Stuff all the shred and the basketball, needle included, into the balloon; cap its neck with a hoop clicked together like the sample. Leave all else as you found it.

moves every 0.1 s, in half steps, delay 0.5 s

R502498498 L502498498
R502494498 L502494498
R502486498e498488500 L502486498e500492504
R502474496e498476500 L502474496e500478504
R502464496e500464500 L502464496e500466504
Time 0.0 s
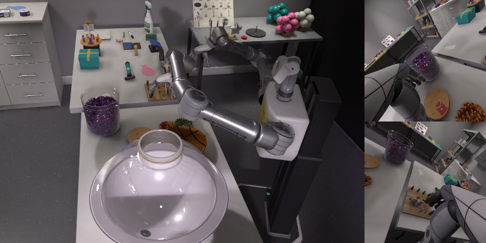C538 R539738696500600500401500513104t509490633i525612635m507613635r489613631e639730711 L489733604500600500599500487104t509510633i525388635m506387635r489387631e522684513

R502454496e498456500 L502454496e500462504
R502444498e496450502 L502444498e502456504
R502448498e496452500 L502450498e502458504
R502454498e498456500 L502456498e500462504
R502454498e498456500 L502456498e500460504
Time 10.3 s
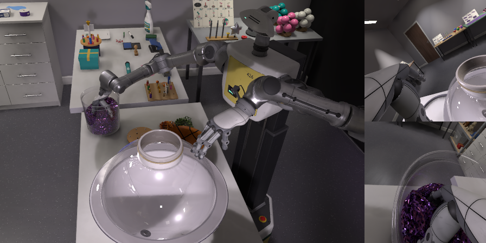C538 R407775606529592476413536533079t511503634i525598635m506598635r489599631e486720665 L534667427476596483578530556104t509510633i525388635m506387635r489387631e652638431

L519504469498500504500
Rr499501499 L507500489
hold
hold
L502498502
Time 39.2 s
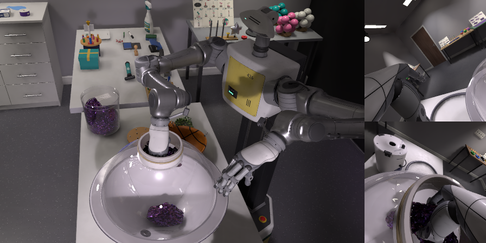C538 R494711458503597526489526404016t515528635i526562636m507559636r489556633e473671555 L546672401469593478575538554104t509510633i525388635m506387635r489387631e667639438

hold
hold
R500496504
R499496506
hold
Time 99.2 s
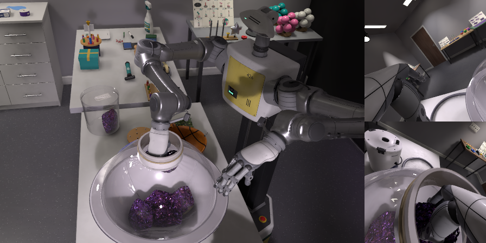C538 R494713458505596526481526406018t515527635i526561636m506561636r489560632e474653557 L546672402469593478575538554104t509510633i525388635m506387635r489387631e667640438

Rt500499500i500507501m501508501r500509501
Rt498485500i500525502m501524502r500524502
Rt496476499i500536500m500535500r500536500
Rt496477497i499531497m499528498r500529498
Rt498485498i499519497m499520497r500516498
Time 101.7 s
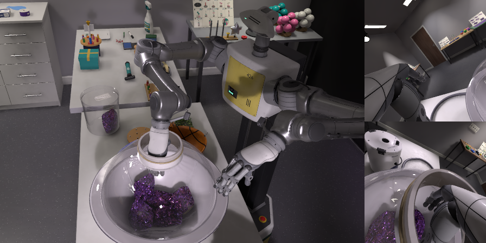C538 R494708459505597526480526405072t511507634i525595636m506595636r489593631e474650557 L546672402469593478575538554104t509510633i525388635m506387635r489387631e667640438

R492392517500504502500t501521498i499489499m500494500
R481404536498508502500t499496500i500501500m500500501e506450525
R464440563498514502500e483462555
R450476586498520502500t498487501
R443500598498522502500
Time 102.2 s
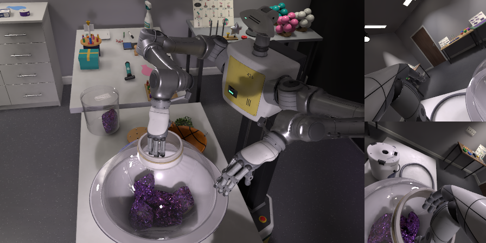C538 R494683459505597525480526405055t513517634i525588635m506589635r489589631e477637558 L546672402469593478575538554104t509510633i525388635m506387635r489387631e667639438

R441510599496522500500
R444514596496524500500
R444516596498524502500e470506592
R446516596500522502500e478504592
R445516598498522502500e482508593
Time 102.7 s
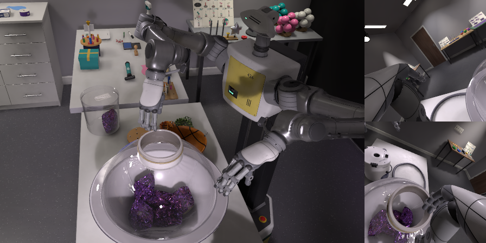C538 R484670475507597522467523408059t513514634i525588635m506589636r489589631e471629575 L546672402469593478575538554104t509510633i525388635m506387635r489387631e667639438

R445518598498522502500
R443522598498522500500
R446524596500522500500
R446526594500520500500
R448528594500520500500e505514585
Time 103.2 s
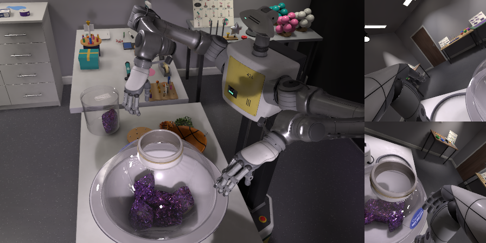C538 R470674500509598517448519416059t512513634i525589635m506589636r489589631e464631601 L546672401469593478575538554104t509510633i525388635m506387635r489387631e667640438

R448532594500520502500
R450532592500520502500
R450536592500518500500
R450540592500518498500
R452542590500518498500
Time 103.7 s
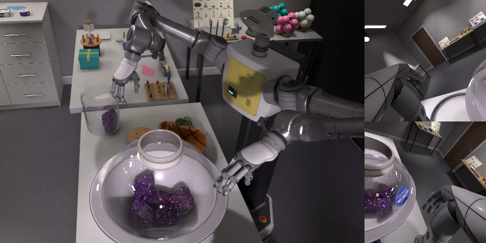C538 R455681524512598513433517428059t512513634i525589635m506589636r489589631e463635626 L546672402469593478575538554104t509510633i525388635m506387635r489387631e667640438

R452542588500516500500e523514564
R452544590502516500500e525512560
R454544590502516500500e525512554
R454546588502518498500
R454546588500518498500
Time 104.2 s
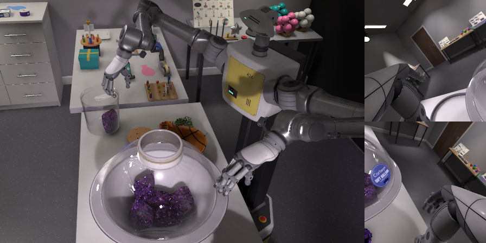C538 R442691547514599510422517440059t512513634i525589635m506589636r489589631e467641647 L546672402469593478575538554104t509510633i525388635m506387635r489387631e667640438

R454546586500516500500
R452544588502516500500
R454544588502518500500
R454546588500518500500
R454546588500516500500
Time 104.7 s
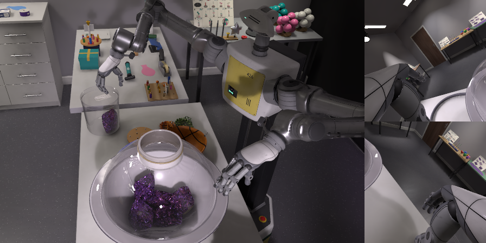C538 R430704570517598508414519453059t512513634i525589635m506589636r489589631e475644663 L546672402469593478575538554104t509510633i525388635m506387635r489387631e667639438

R454546586500516500500
R454544586502516500500
R454544588502516500500
R454544586500518500500
R459542581500516500500
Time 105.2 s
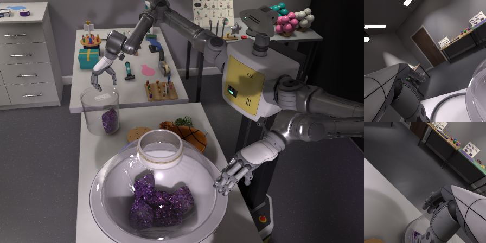C538 R417716593519598506408520467059t512513634i525589635m506589636r489589631e481646672 L546672402469593478575538554104t509510633i525388635m506387635r489387631e667639438

R464536571502514500500
R474524550502510502500e496500496
R485514531500506502500e496500496
R495504514
hold
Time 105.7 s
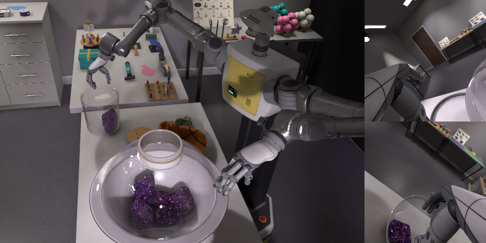C538 R405728616521598504404521481059t512513634i525589635m506589636r489589631e484649676 L546671402469593478575538554104t509510633i525388635m506387635r489387631e667639438

hold
hold
hold
hold
R502498498
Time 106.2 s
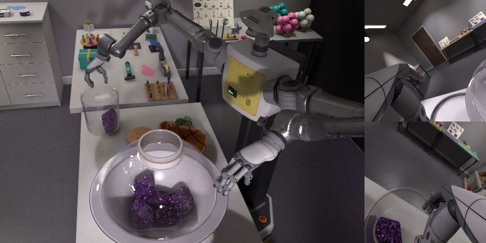C538 R401732623521598503403521486059t512513634i525589635m506589636r489589631e484649676 L546671402469593478575538554104t509510633i525388635m506387635r489387631e667640438

hold
R504498498
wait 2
R502498500
R508504495497500492500t500497500i500503500m500503500r500502500
R519516484490500479500t499494500i500506500m500506500r500506500
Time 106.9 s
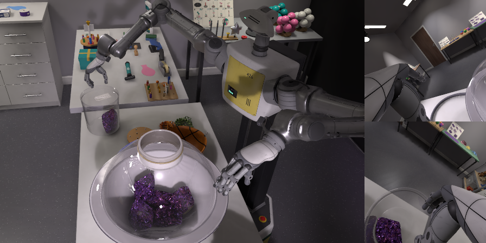C538 R401732623521598503403521486059t512513634i525589635m506589636r489589631e484649676 L546671402470593478575538554104t509510633i525388635m506387635r489387631e667640438

R528526474484498471500t499491500i500509500m500509500r500509500
R533530471483498468500t498490500i500510500m500510500r500511500
R530544475484498473500
R522564482488500481500r500504500
R513580491493500489500
R506588499
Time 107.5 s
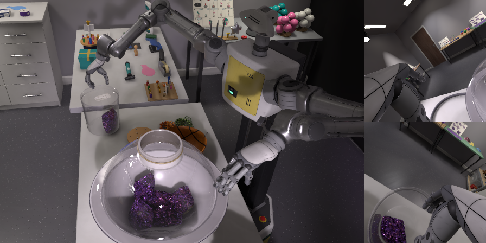C538 R404735620530595498406529484067t512510634i525593635m506593636r489593631e482650674 L546671402469593478575538554104t509510633i525388635m506387635r489387631e667640438

R504590500
R502590500500500500500e474538472
R502590500
R502588500
R504588502
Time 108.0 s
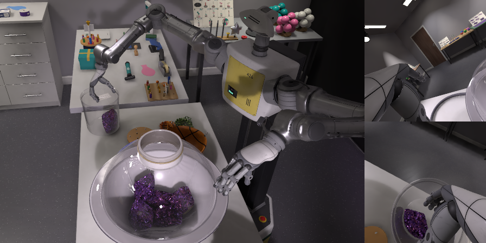C538 R410750615547588489413544479084t510501634i525601635m506601636r489602631e476657669 L546671402469593478575538554104t509510633i525388635m506387635r489387631e667640438

R502584502
R502570502
R502550502
R502528502
R502510500
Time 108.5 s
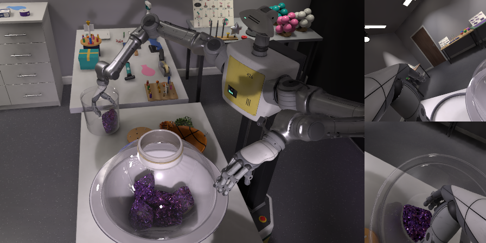C538 R410775615548587489413545479084t510501634i525601635m506601636r489602631e470669662 L546672402470593478575538554104t509510633i525388635m506387635r489387631e667640438

hold
hold
Rt500503500i500497500m500497500r500496500
Rt501506500i500493500m500493500r500493500
Rt502509500i500490500m500490500r500490500
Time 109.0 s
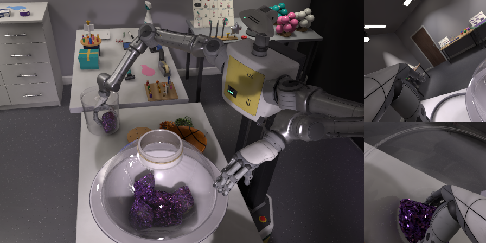C538 R410789615548587489413545479085t510500634i525601635m506601636r489602631e468677659 L546671402469593478575538554104t509510633i525388635m506387635r489387631e667640438

Rt502511500i500489500m500489500r500489500
Rt502511500i500489500m500489500r500489500
Rt502511500i500488500m500489499r500489500
Rt502511500i500488500m500488499r500489500
Rt502510500i500488500m500488500r500489500
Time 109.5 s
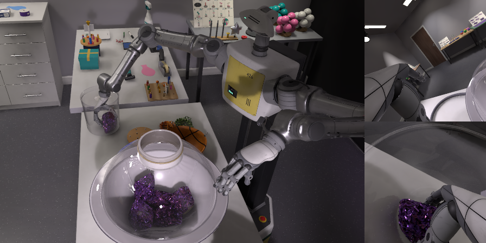C538 R410789615547587489413544479074t511504634i525595635m506595636r489596631e468677659 L546671402470593478575538554104t509510633i525388635m506387635r489387631e667640438

Rt502510500i500488500m500488500r500488500
Rt502510500i500488500m500488500r500488500
Rt502511500i500493499m500489499r500489500
Rt502512500i500493499m500494499r500495500
Rt500504499m500498499r500495499
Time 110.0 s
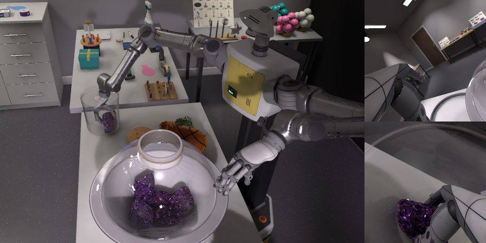C538 R410789615547587489413544479045t513517634i525578636m506578635r489579631e468677659 L546671402470593478575538554104t509510633i525388635m506387635r489387631e667640438

Rt501512497i499490498m500496499r500493499
Rt502520494i498485496m500493498r500492499
Rt502524494i498485496m500492498
R502500500t502520495
Rt501518495i499489496m500495498r500496499
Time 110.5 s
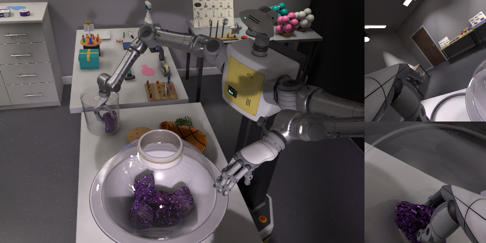C538 R410789615547587489413544479026t514525635i525568636m506567635r489567632e468677659 L546671402470593478575538554104t509510633i525388635m506387635r489387631e667640438

Rt501518495i498488496m500494498r500495499
Rt501519495i498488496r500494499
Rt501519494i498488496m499494498
R502500502t502519494i498488495m499494498r500494499
Rt501517495i499488496r500494499
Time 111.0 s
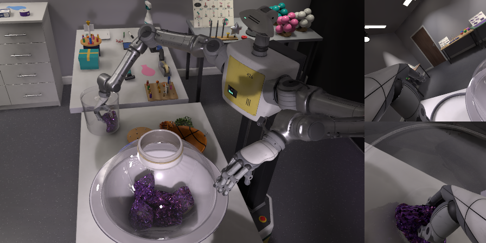C538 R410789615547587489413544479013t516532633i525561635m507562634r488562632e468677659 L546671402470593478575538554104t509510633i525388635m506387635r489387631e667640438

R504498500t501515496i499490497m500495499
R504494500t501513497i499491497r501494498
R502494500t501512497i498491497
R502494500t501510498i499493498m500496499
R502494500t501508498i499494498m500497499
Rt501508499i499494499r500496498
R502496500t501507499i499495499
